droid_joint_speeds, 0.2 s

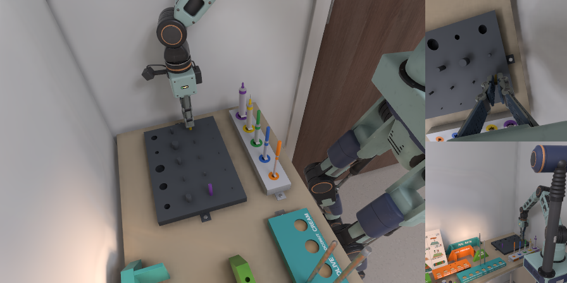R joints 24 55 15 82 -18 45 -13, 591 -137 41, 0 0 -100, 18 -98 0, 8. Torso joints 392. Base. Camera 538 466 608, -1 -67 -75, -99 9 -6

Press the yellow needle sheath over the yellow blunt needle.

[0.01, -0.04, 0.01, 0.01, 0.01, 0.03, -0.01, 1.00, 0.001, 0.000, 0.000, 0.00]
